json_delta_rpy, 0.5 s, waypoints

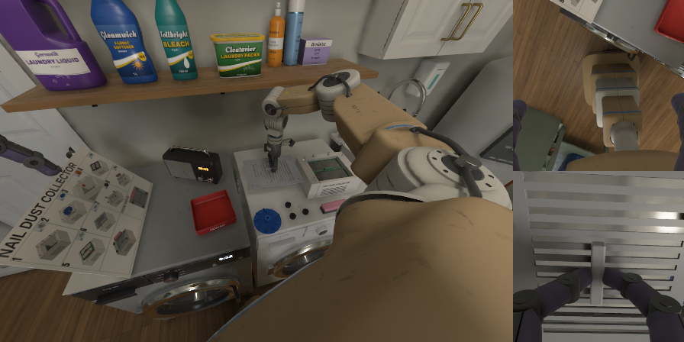R 422 -508 116, 0 0 -100, -83 56 0, 5, tips 0 -12 145, 0 9 146. L 398 94 486, 0 0 -100, 0 -100 0, 126, tips 0 75 146, 0 -74 147. Base. Head -45 44. Camera 75 -62 645, 51 -51 -70, -71 -71 0

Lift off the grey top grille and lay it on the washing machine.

{"right": {"position": {"x": 2.8, "y": 2.8, "z": -88.0}, "rotation": {"roll": -0.4, "pitch": -0.2, "yaw": -0.6}, "grip": 0.00, "thumb": {"thumb_x": 0.0, "thumb_y": 27.8, "thumb_z": -16.5}, "index": {"index_x": 0.0, "index_y": -40.0, "index_z": -28.8}}, "left": {"position": {"x": 0.1, "y": 0.8, "z": -0.3}, "rotation": {"roll": -0.1, "pitch": 0.1, "yaw": 0.0}}, "base": {"forward": 0.4, "left": 0.7, "turn_left": 0.0}, "head": {"pan": 0.5, "tilt": -0.3}}
